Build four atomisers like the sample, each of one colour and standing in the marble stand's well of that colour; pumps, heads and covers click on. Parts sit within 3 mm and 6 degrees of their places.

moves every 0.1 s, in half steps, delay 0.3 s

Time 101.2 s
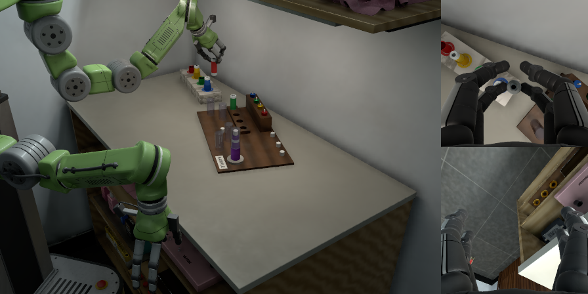C531 R463679429500600500528500596126t518426647i518574647m482574647r482426647e392631455 L492643663536580549580500441013t518514646i518485646m482482647r482516647e416636597

L446500599503486500500m500511496r500490497
L444504600503484500500m500512496
L446506599501484498500
L447512597500486500500r500489496
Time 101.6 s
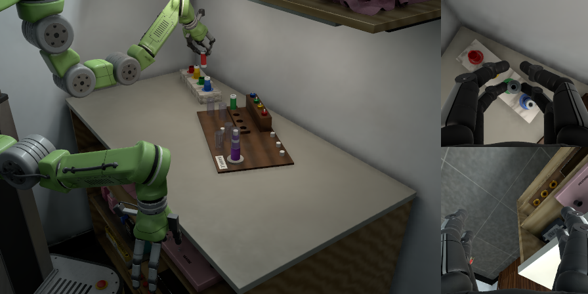C531 R463679429500600500528500596126t518426647i518574647m482574647r482426647e392631455 L481643684530580551586500450013t518514646i518485646m482483647r482517647e414634606

L450524590500486500500m500512496
L466538557r500488496
L485544521503496500500
L497530500m500513496r500487495
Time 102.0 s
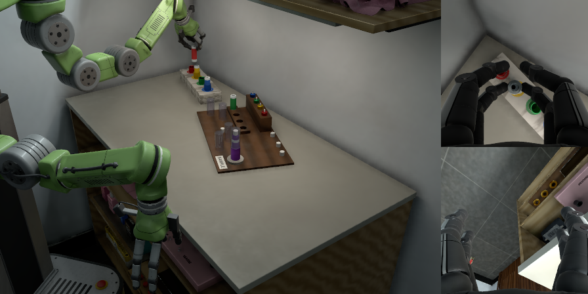C531 R463679429500600500528500596126t518426647i518574647m482574647r482426647e392631455 L470645704525580554591500459013t518514646i518485646m482484647r482517647e412630617

L499512494
hold
Lr500486495
hold
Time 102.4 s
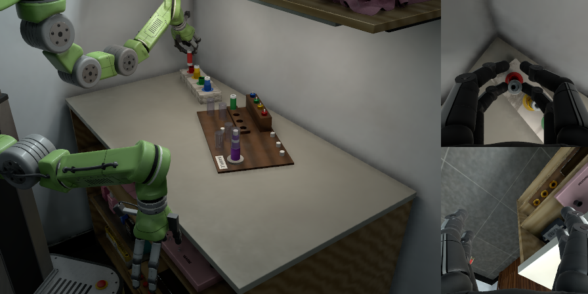C531 R463679429500600500528500596126t518426647i518574647m482574647r482426647e392631455 L465653712522580556593500463013t518514646i518485646m482484647r482517647e410632619

L499498502m500514495
L503498512r500485494
L506498522
L505500521
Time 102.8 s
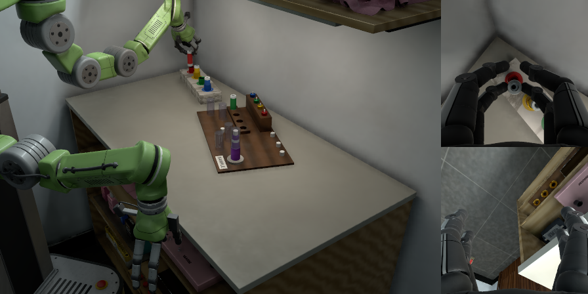C531 R463679429500600500528500596126t518426647i518574647m482574647r482426647e392631455 L465653712522580556593500463013t518514646i518485646m482484647r482517647e410632619

L502504511m500515494r500485494
L500510503r500484494
L498518499
L497538498
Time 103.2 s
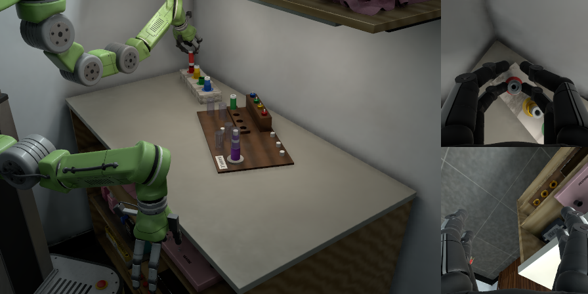C531 R463679429500600500528500596126t518426647i518574647m482574647r482426647e392631455 L467653716522580556593500463013t518514646i518485646m482484647r482517647e411630621

L497552498
L497546498r500483493
L498526499m500516493
L498510499
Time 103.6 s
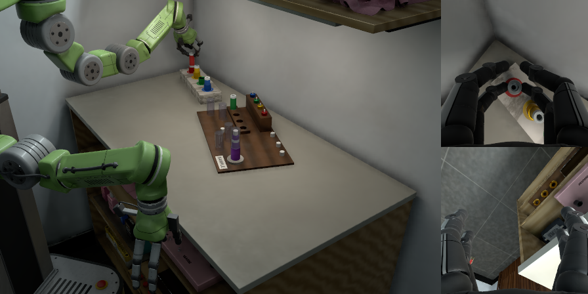C531 R463679429500600500528500596126t518426647i518574647m482574647r482426647e392631455 L467658716522580556593500463013t518514646i518485646m482484647r482517647e411632621

hold
L497498498r500482493
hold
Lt500504500i500497500m500513494r500485493
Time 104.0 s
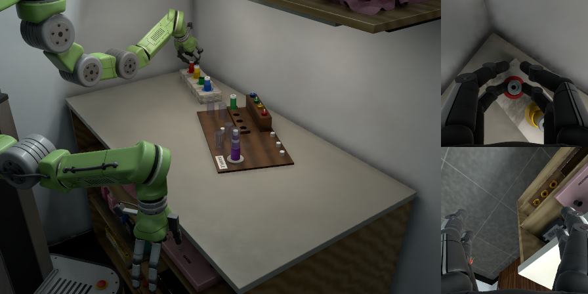C531 R463679429500600500528500596126t518426647i518574647m482574647r482426647e392631455 L467665716522580556593500463013t518514646i518485646m482484647r482517647e410635620

Lt500509500i500491500m500507495r500491494
Lm500505495r500493494
Lm500505496r500495495
Lt500502500m500504497r500496497
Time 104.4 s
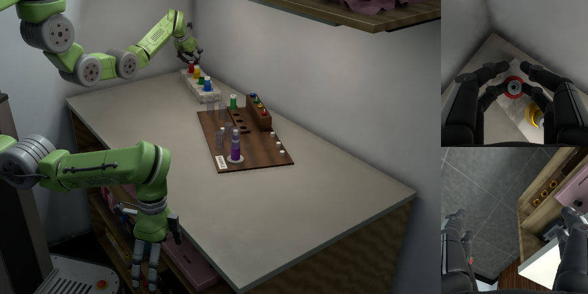C531 R463679429500600500528500596126t518426647i518574647m482574647r482426647e392631455 L467665716522580556593500463015t518515646i518485646m482484646r482516647e410635620

Lm500503498r500498498
Lm500502499r500499499
Lm500501500r500500501
Lm500499501r500501501
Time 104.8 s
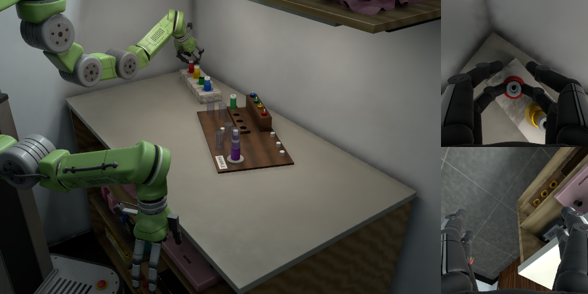C531 R463679429500600500528500596126t518426647i518574647m482574647r482426647e392631455 L467665716522580556593500463031t518523646i518476646m482482644r482517643e410635620

Lm500498502r500501502
Lm500498502r500502502
Lm500496502r500504502
L498494499m500496501r500504501
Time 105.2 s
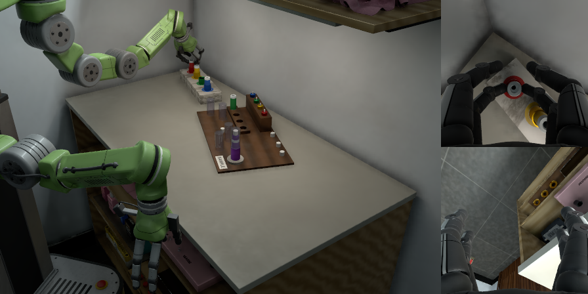C531 R463679429500600500528500596126t518426647i518574647m482574647r482426647e392631455 L467665716522580556593500463032t518524647i518476646m482482644r482519644e410635620

L498474499
L500454493r500502500
L514448463500504500500
L532458432500510500500
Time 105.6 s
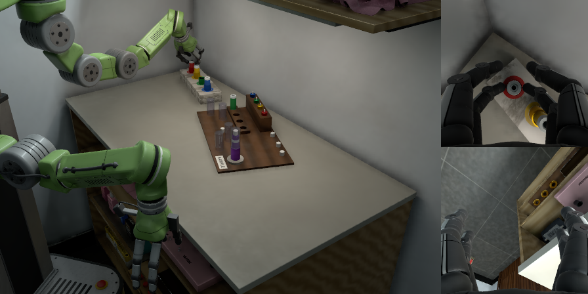C531 R463679429500600500528500596126t518426647i518574647m482574647r482426647e392631455 L467665716522580556593500463032t518524647i518476646m482478646r482522646e410635620

L544472409500512500500
L549484402500512500500
L551492399497512500500
L550496400497512500500
